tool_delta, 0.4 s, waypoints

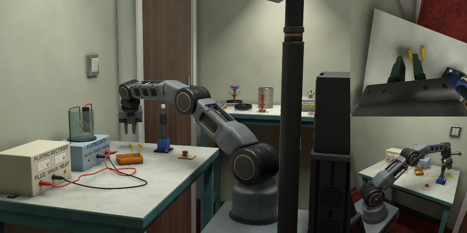R -191 340 1824, -7 92 39, 98 0 18, 21. Base. Camera 416, 0 16 99, 100 1 0

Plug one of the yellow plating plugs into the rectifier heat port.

R474500554500500500500 B500500500
